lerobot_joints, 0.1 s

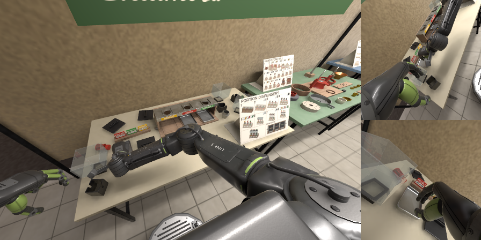R joints 65 -7 -105 70 10 -70 98, 530 147 75, 32 3 -95, 94 11 32, 17, tips 15 31 124, 24 63 125, 6 63 125, -10 40 66, -21 39 60. L joints 70 99 -74 137 87 -48 4, 332 301 254, 0 0 -100, -82 58 0, 59, tips 15 -10 125, 24 -84 125, 6 -84 126, -10 -40 66, -22 -39 60. Torso joints 462. Base. Head -21 45. Camera 98 -26 674, 66 -26 -70, -37 -93 0
{"right_j1.pos": 65.1, "right_j2.pos": -7.0, "right_j3.pos": -104.5, "right_j4.pos": 70.2, "right_j5.pos": 10.0, "right_j6.pos": -69.7, "right_j7.pos": 98.1, "right_grip.pos": 18, "right_thumb_x.pos": 14.9, "right_thumb_y.pos": 30.8, "right_thumb_z.pos": 124.4, "right_index_x.pos": 23.8, "right_index_y.pos": 62.7, "right_index_z.pos": 125.3, "right_middle_x.pos": 6.1, "right_middle_y.pos": 63.4, "right_middle_z.pos": 124.9, "right_ring_x.pos": -9.7, "right_ring_y.pos": 39.8, "right_ring_z.pos": 66.3, "right_little_x.pos": -21.2, "right_little_y.pos": 38.6, "right_little_z.pos": 59.8, "left_j1.pos": 69.6, "left_j2.pos": 99.4, "left_j3.pos": -74.0, "left_j4.pos": 136.9, "left_j5.pos": 86.9, "left_j6.pos": -47.7, "left_j7.pos": 3.7, "left_grip.pos": 62, "left_thumb_x.pos": 15.2, "left_thumb_y.pos": -9.9, "left_thumb_z.pos": 124.6, "left_index_x.pos": 24.1, "left_index_y.pos": -83.8, "left_index_z.pos": 125.2, "left_middle_x.pos": 6.5, "left_middle_y.pos": -84.3, "left_middle_z.pos": 125.6, "left_ring_x.pos": -10.0, "left_ring_y.pos": -40.2, "left_ring_z.pos": 65.9, "left_little_x.pos": -21.6, "left_little_y.pos": -38.8, "left_little_z.pos": 59.5, "t1.pos": 462.3, "forward.pos": 0.0, "left.pos": 0.0, "turn_left.pos": 0.0, "pan.pos": -21.5, "tilt.pos": 44.8}

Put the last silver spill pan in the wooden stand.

{"right_j1.pos": 63.2, "right_j2.pos": -7.0, "right_j3.pos": -103.5, "right_j4.pos": 69.3, "right_j5.pos": 8.0, "right_j6.pos": -69.0, "right_j7.pos": 97.7, "right_grip.pos": 18, "right_thumb_x.pos": 15.0, "right_thumb_y.pos": 30.7, "right_thumb_z.pos": 124.4, "right_index_x.pos": 23.8, "right_index_y.pos": 62.8, "right_index_z.pos": 125.3, "right_middle_x.pos": 6.1, "right_middle_y.pos": 63.4, "right_middle_z.pos": 124.8, "right_ring_x.pos": -9.8, "right_ring_y.pos": 39.8, "right_ring_z.pos": 66.4, "right_little_x.pos": -21.0, "right_little_y.pos": 38.6, "right_little_z.pos": 59.8, "left_j1.pos": 69.6, "left_j2.pos": 99.4, "left_j3.pos": -73.9, "left_j4.pos": 136.9, "left_j5.pos": 87.0, "left_j6.pos": -47.7, "left_j7.pos": 3.7, "left_grip.pos": 61, "left_thumb_x.pos": 15.2, "left_thumb_y.pos": -9.5, "left_thumb_z.pos": 124.6, "left_index_x.pos": 24.1, "left_index_y.pos": -84.4, "left_index_z.pos": 125.1, "left_middle_x.pos": 6.4, "left_middle_y.pos": -84.6, "left_middle_z.pos": 125.6, "left_ring_x.pos": -10.0, "left_ring_y.pos": -40.3, "left_ring_z.pos": 65.2, "left_little_x.pos": -21.4, "left_little_y.pos": -38.8, "left_little_z.pos": 59.5, "t1.pos": 461.8, "forward.pos": -0.1, "left.pos": -0.1, "turn_left.pos": 0.0, "pan.pos": -21.5, "tilt.pos": 44.8}
